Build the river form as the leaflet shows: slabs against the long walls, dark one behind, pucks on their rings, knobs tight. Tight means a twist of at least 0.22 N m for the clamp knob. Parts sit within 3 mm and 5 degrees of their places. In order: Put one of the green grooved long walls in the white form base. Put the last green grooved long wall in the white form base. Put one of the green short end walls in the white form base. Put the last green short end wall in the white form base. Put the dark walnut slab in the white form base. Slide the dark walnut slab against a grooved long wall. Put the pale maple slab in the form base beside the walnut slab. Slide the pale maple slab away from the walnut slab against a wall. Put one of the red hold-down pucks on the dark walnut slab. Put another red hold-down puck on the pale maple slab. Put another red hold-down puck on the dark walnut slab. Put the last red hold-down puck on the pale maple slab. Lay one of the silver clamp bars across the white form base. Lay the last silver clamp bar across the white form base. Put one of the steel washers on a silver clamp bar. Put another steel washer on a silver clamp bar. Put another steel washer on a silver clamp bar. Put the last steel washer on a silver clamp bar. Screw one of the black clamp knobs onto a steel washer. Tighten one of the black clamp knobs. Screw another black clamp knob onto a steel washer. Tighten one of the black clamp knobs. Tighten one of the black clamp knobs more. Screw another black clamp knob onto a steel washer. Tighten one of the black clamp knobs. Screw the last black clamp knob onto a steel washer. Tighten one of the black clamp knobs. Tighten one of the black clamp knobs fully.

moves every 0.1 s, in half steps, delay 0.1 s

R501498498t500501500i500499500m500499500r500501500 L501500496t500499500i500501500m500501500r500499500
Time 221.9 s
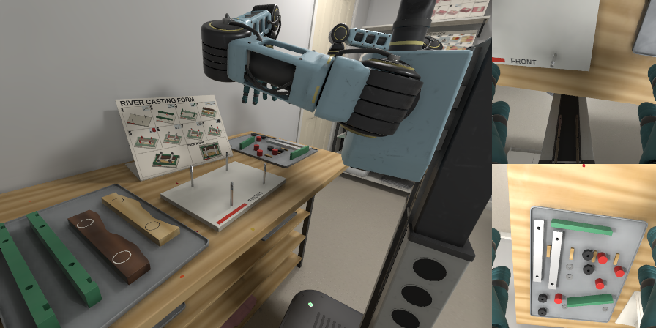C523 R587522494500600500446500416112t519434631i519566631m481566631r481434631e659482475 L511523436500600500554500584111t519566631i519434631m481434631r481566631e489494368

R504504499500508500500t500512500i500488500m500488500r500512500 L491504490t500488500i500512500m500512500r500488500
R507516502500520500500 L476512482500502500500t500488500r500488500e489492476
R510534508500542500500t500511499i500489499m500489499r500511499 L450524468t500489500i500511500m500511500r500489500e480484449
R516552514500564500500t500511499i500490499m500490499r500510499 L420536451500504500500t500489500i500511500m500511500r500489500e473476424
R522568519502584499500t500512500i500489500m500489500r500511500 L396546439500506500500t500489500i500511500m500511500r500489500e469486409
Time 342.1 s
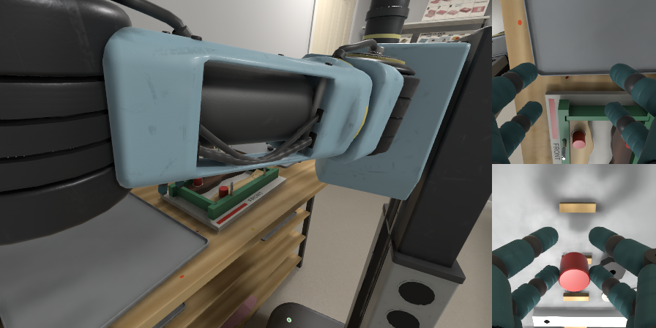C523 R533577496500600500423500563023t519480631i519519631m481521631r481480631e608510484 L458554348500600500421500562055t519536631i519464631m481464631r481536631e475506274

R452460424500452500500m500497499r500503500
R438448403500436500500
R428440389500428500500e428520524
R425440384500424500500m500497499e411520522
R424446380500422500500e398518520
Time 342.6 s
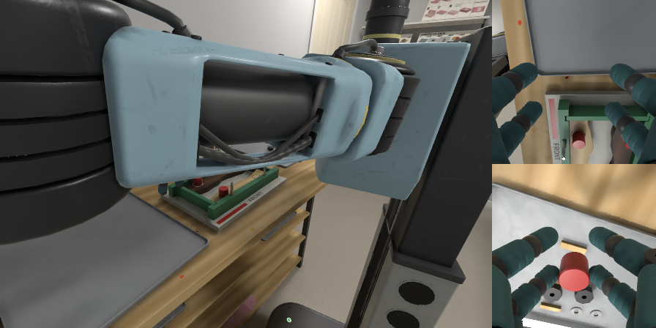C523 R521568479500600500404500528023t519480631i519520631m481520631r481479632e597513488 L458553348500600500421500562055t519536631i519464631m481464631r481536631e475506274

R421456377500420500500e384516515
R420470375498418501500
R420482373498418501500r500504499
R419492371498418501500
R422498374498418501500r500504498
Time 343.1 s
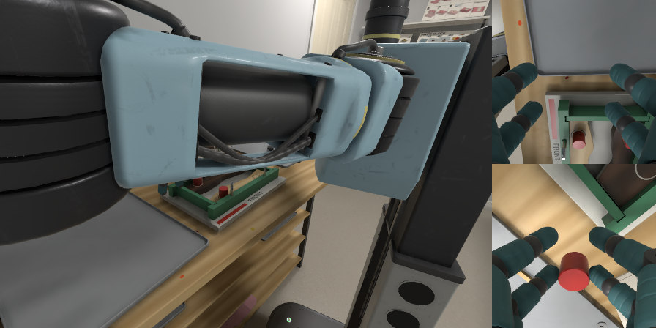C523 R505562454500600500404500473023t519480631i519520631m481520631r481479632e572517489 L458554348500600500421500562055t519536631i519464631m481464631r481536631e475506274

R426500381499422502500
R438514401499436502500m500496499
R456536429501454502500
R476554459501474502500
R491562482
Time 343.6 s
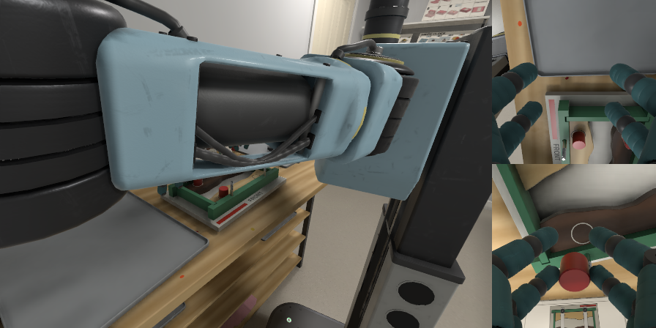C523 R493566436501600501423501436023t519480631i519520631m481521631r481480631e553521482 L458554348500600500421500562055t519536631i519464631m481464631r481536631e475506274

R498552494
R502534499
hold
hold
Rm500495500r500504500
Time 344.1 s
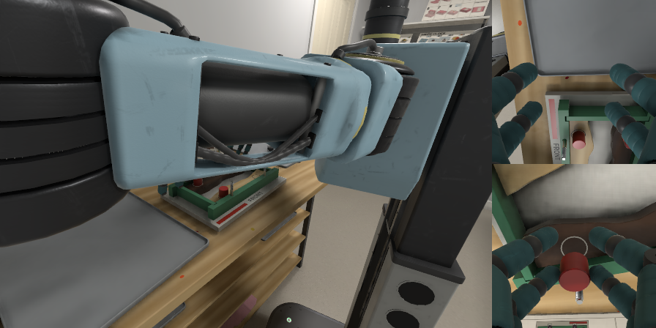C523 R492573435500600500424500435023t519480631i519520631m481521631r481480631e553524482 L458554348500600500421500562055t519536631i519464631m481464631r481536631e475506274

hold
hold
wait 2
R504500501m500496498
hold
Rr500504498
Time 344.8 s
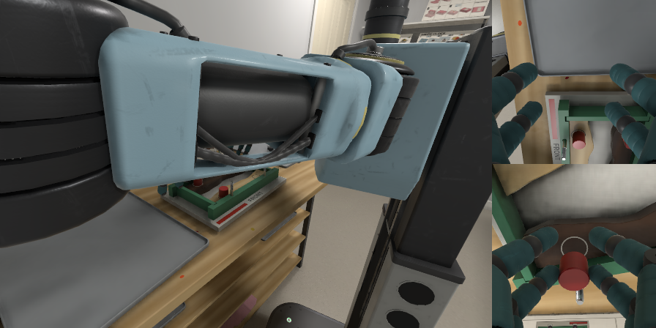C523 R493573435500600500424500435023t519480631i519520631m481520631r481479632e553524482 L458554348500600500421500562055t519536631i519464631m481464631r481536631e475506274

hold
Rr500505498
hold
R502500499
R501510502
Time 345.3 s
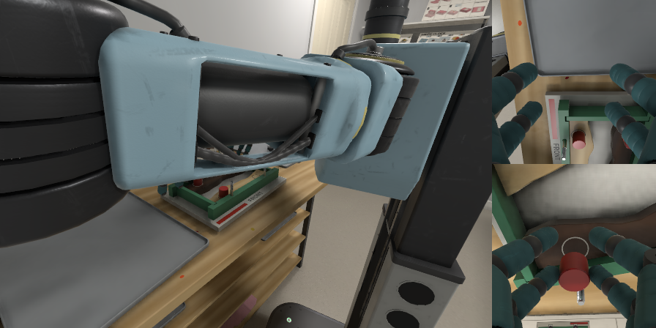C523 R493573435500600500424500435023t519480631i519520631m481520631r481480631e553524482 L458554348500600500421500562055t519536631i519464631m481464631r481536631e475506274

R499522502
R499534502
R500538500e499508498
R502534499
R502526499r500505499
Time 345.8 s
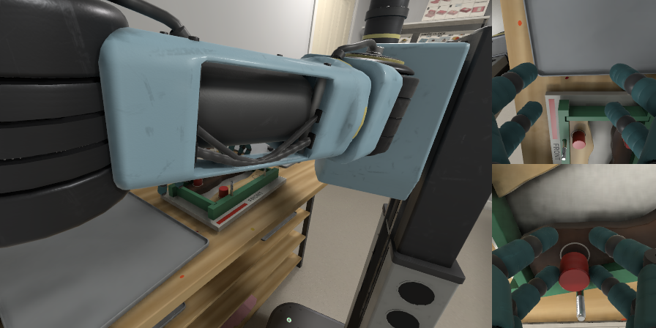C523 R492579436500600500424500435023t519480631i519520631m481520631r481480631e553525482 L458554348500600500421500562055t519536631i519464631m481464631r481536631e475506274

hold
Rt500494500i500506501m500502499r500499500
Rt500493500i500508501m500504499r500496500
Ri500507500m500505499r500495499
Rm500504500r500495500
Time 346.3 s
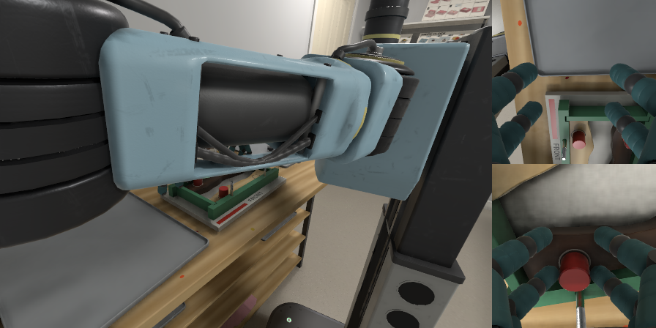C523 R492581436500600500424500435036t519474631i519526632m481524630r481477631e554526482 L458554348500600500421500562055t519536631i519464631m481464631r481536631e475506274

Rm500503501r500496500
Rm500502501
R502498499
R502486499
R502468499
R502442499
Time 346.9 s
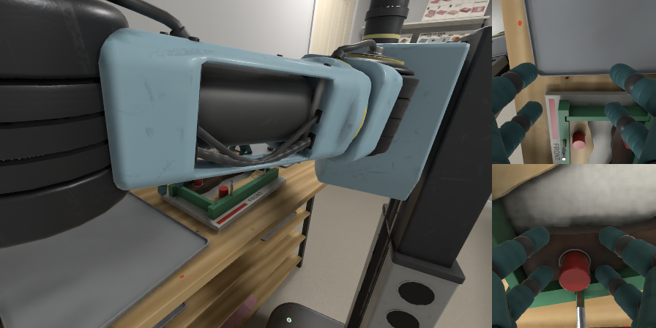C523 R492580436500600500424500435038t519473631i519527631m481527631r481473631e553525482 L458554348500600500421500562055t519536631i519464631m481464631r481536631e475506274

R502420499
R502416501
R502428499
R502452499
R502474499
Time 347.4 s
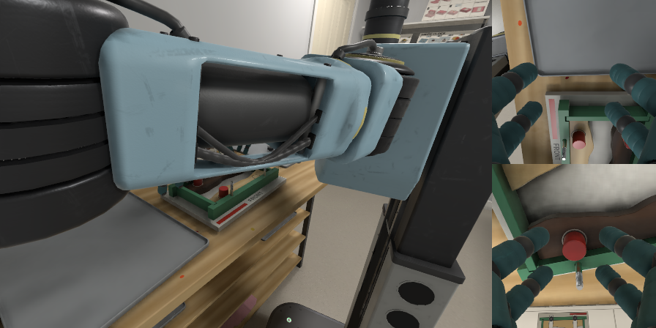C523 R492566436499600500424500435038t519473631i519527631m481527631r481473631e552521482 L458554348500600500421500562055t519536631i519464631m481464631r481536631e475506274

R502490499499500498500
hold
hold
hold
B498497504
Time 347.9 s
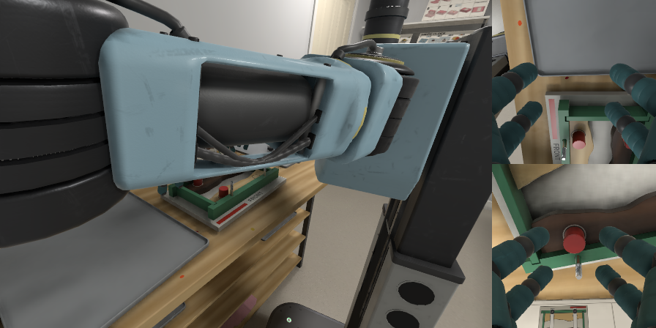C523 R492564436500600500424500435038t519473631i519527631m481527631r481473631e552520482 L458554348500600500421500562055t519536631i519464631m481464631r481536631e475506274

B493488516
B487476534
R509498504 B481464551
B476455562
B474450568
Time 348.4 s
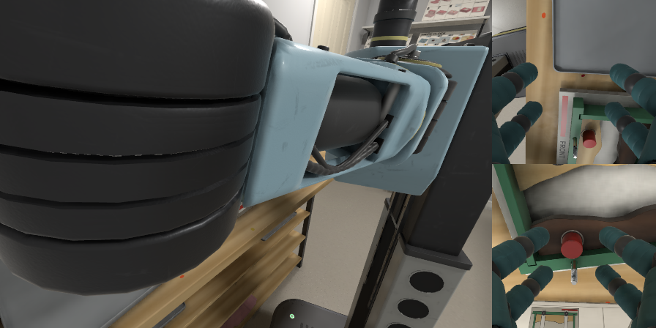C523 R495564434500600500433500426038t519473631i519527631m481527631r481473631e549520488 L472554342500600500414500551055t519536631i519464631m481464631r481536631e499506271

B474450568
B476454563
B480463552
B486474537
B493487518
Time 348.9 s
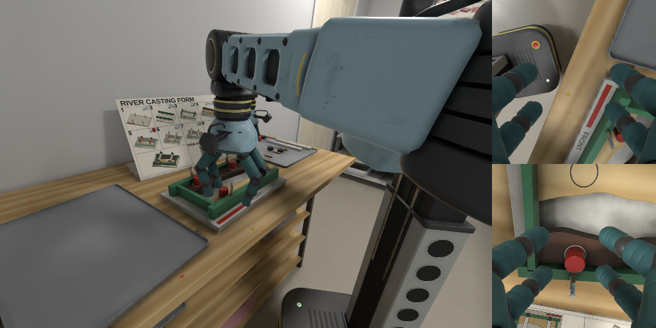C523 R501564433500600500449500414038t519473631i519527631m481527631r481473631e541520496 L497553339500600500405500532055t519536631i519464631m481464631r481536631e537506274

hold
hold
hold
hold
hold
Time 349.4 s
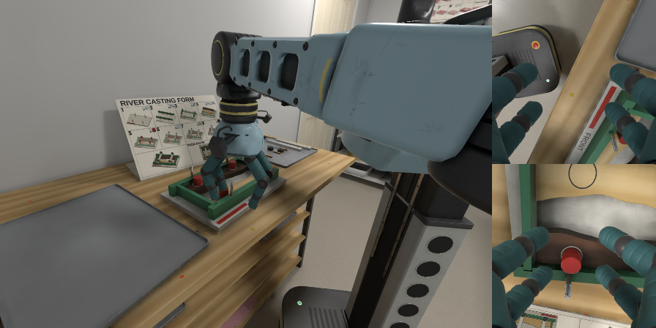C523 R500564432500600500450500413038t519473631i519527631m481527631r481473631e541520496 L497554338500600500405500532055t519536631i519464631m481464631r481536631e539506274

hold
hold
hold
hold
hold
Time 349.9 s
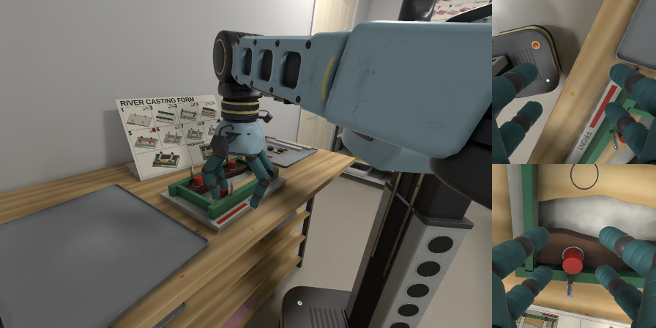C523 R500564432500600500450500413038t519473631i519527631m481527631r481473631e541520496 L497554338500600500405500532055t519536631i519464631m481464631r481536631e539506274

hold
R505500519t500498500i500501500m500502500r500498500
R507500540500498500500
R511500578
R515498610500496500500
R520500633500494500500
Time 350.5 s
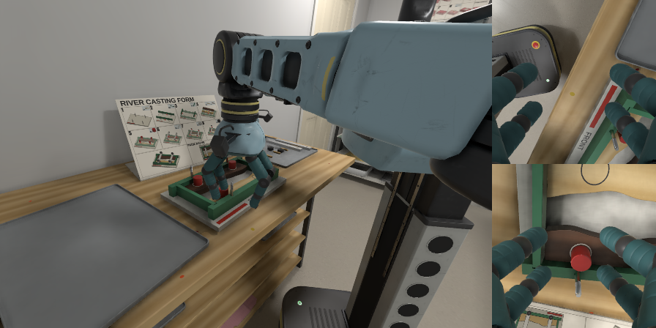C523 R501564437500600500451500413041t519471631i519528631m481528631r481472631e544520499 L497554338500600500405500532055t519536631i519464631m481464631r481536631e539506274

R521500644
R521502646500494500500
R521502646502494499500
R521506646502494499500
R522512648502494499500
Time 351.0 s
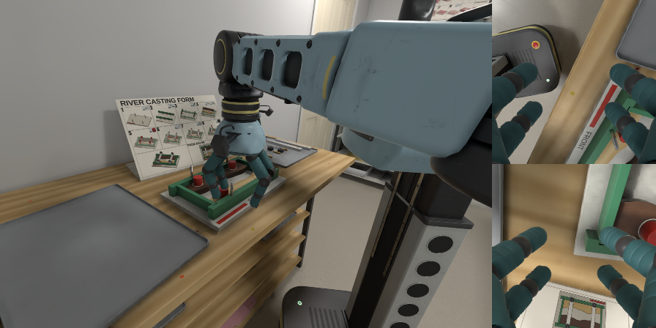C523 R505565467500600499454499411041t519471631i519528631m481529631r481471631e568516513 L497554338500600500405500532055t519536631i519464631m481464631r481536631e539506274

R520516648502494499500
R521520646502494501500
R521522646502494501500
R521522644
R521522644502494499500
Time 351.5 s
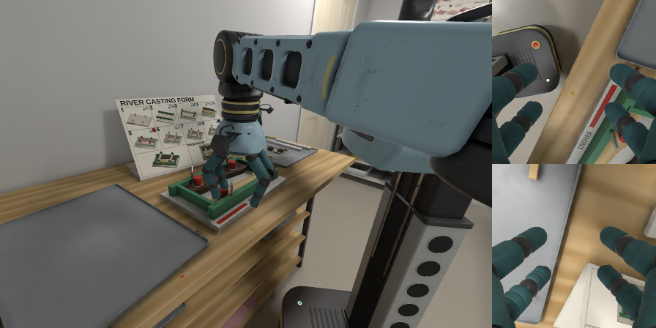C523 R508569496500600499458499409041t519471631i519528631m481529631r481471631e584513517 L497554338500600500405500532055t519536631i519464631m481464631r481536631e539506274

R521522644
R519522646502494501500
R519524646502494501500
R519524644502494501500
R521522644502494501500
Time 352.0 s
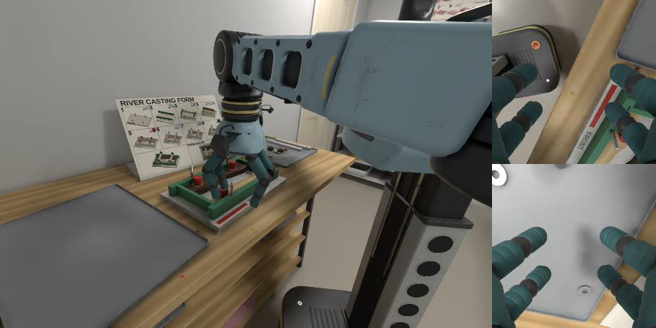C523 R512573525500600499462499408041t519471631i519528631m481529631r481471631e588512517 L497554338500600500405500532055t519536631i519464631m481464631r481536631e539506274

R520522642
R518522636502496501500
R516518614502496499500
R512514584
R507508550
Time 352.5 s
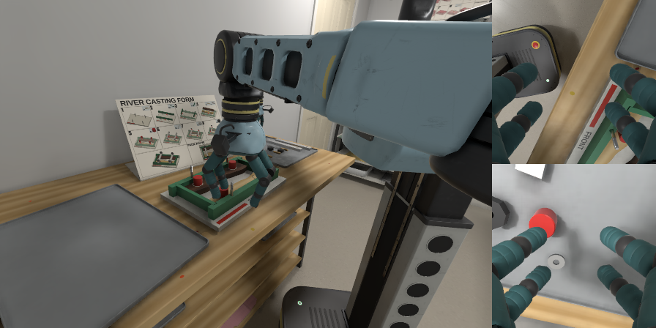C523 R515578552500600498465499406041t519471631i519528631m481529631r481471631e582515516 L497553338500600500405500532055t519536631i519464631m481464631r481536631e539506274

hold
hold
hold
hold
hold
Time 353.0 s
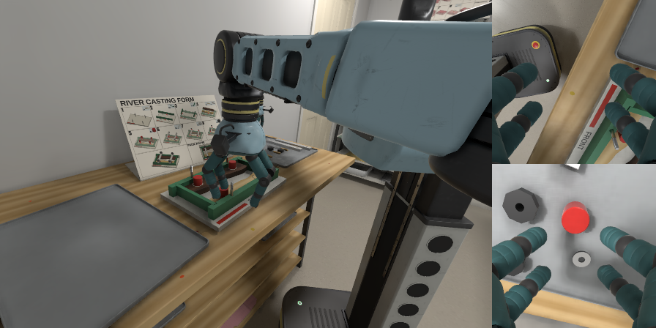C523 R516578557500600499465499406041t519471631i519528631m481529631r481471631e580515516 L497554338500600500405500532055t519536631i519464631m481464631r481536631e539506274

hold
R501498496
hold
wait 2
R501512498
R501526496
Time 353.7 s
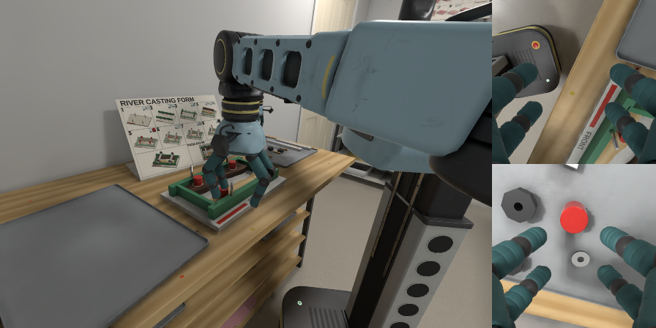C523 R516579556500600500465500406041t519471631i519528631m481529631r481471631e580516516 L497554338500600500405500532055t519536631i519464631m481464631r481536631e539506274

R503544495
R503552495
R503546497
R501534498t500505500i500495500m500495500r500504500
R501520498
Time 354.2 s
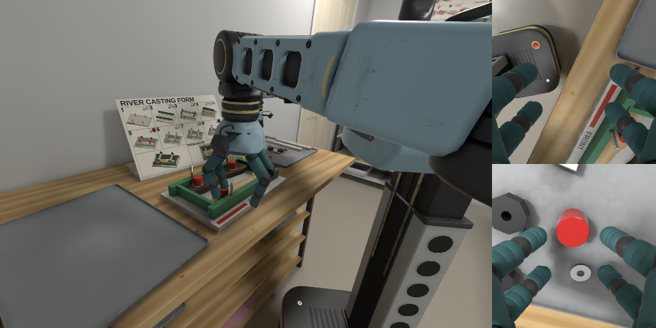C523 R516587556500600499465500406041t519471631i519528631m481528631r481472631e579518516 L497554338500600500405500532055t519536631i519464631m481464631r481536631e539506274

R501510498t500505500i500495500m500495500r500504500
Rt500505500i500495500m500495500r500504500
Rm500496500r500504500
Rt500501500i500499500m500499500r500501500
Rt500505499i500493498m500493498r500506499
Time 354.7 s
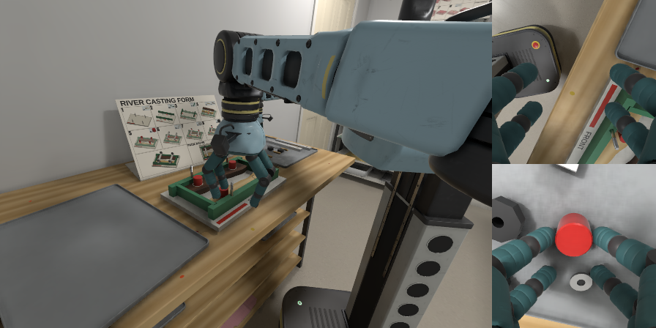C523 R516589556500600499465500406027t519479631i519522631m481521631r481478631e579518516 L497554338500600500405500532055t519536631i519464631m481464631r481536631e539506274

Rt500509497i500487496m500487496r500512497
Rt500511496i500484494m500485494r500514495
R501490498t500507497i500488496m500493497r500507497
R501480498t500504498i500491497m500501500r500499500
R501462498t500503499i500494498m500506502r500494502
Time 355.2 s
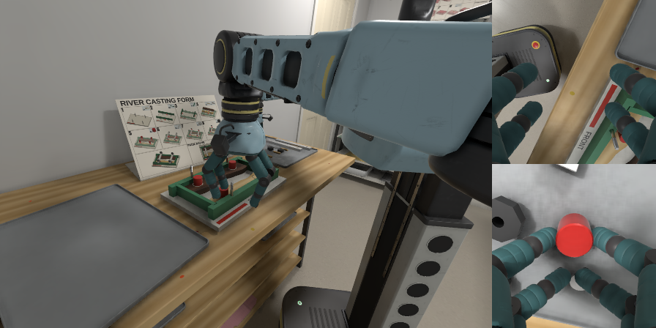C523 R516588556500600500465500406023t519480630i519520631m481509627r481489627e579518516 L497554338500600500405500532055t519536631i519464631m481464631r481536631e539506274

R502446499t500502500i500496499m500507503r500493503
R502440499t500503500i500495499m500504502r500496502
R503444497t500505499i500492498m500500501r500501500
R501460498i500493498m500499500r500501500
hold
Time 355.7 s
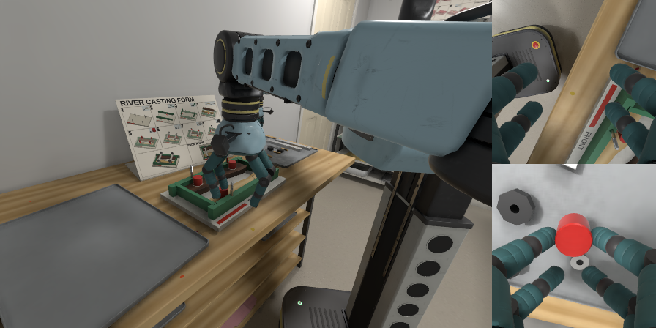C523 R516579556500600500465500406024t519480631i519520631m481514629r481484629e581516516 L497554338500600500405500532055t519536631i519464631m481464631r481536631e539506274

Rt500504499i500495499m500501500r500499500
Rt500503500m500502501r500497501
Ri500497499m500503501
Rt500502500m500503501r500497501
R503496487i500497500m500503501r500497501
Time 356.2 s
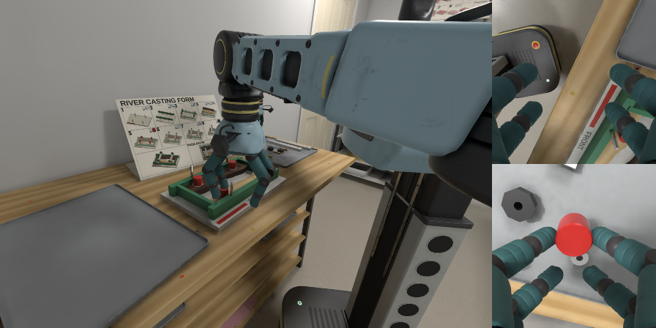C523 R516578556500600499465500406025t519480631i519521631m481516630r481482630e581515516 L497554338500600500405500532055t519536631i519464631m481464631r481536631e539506274

R500494471
R499488442t500501499i500497499
R496482408501502502500m500501500
R496476379501504502500i500498499m500501500r500499500
R495474360500506500500t500502500
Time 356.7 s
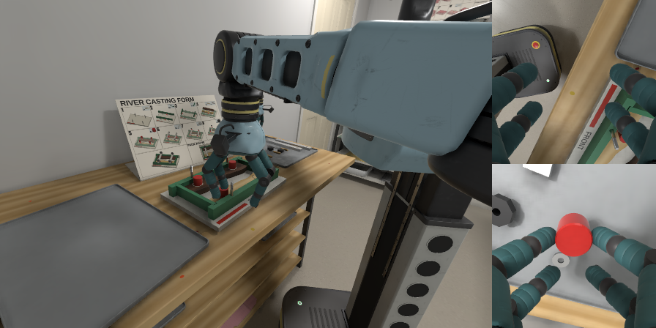C523 R515576544500600501465500407025t519479631i519521631m481518631r481480631e586513517 L497554338500600500405500532055t519536631i519464631m481464631r481536631e539506274

R495472352t500504499i500495499m500498499r500502499
R494472350498506499500t500505499i500492498m500495498r500505498
R494472350i500493498m500496499r500504499
R495472352498506501500m500498500r500502500
R493472353t500503500i500495499m500501501r500499501
